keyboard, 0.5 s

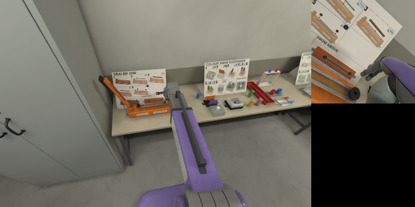R 79 728 725, 0 100 1, -4 -1 100, 68, tips 15 7 122, 24 90 123, 6 89 123, -9 30 76, -18 32 66. Base. Head -10 47. Camera 867, 0 73 68, 100 0 0

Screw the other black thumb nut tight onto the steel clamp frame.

> a29 r53 s67 q7 z2 little 0 0 2
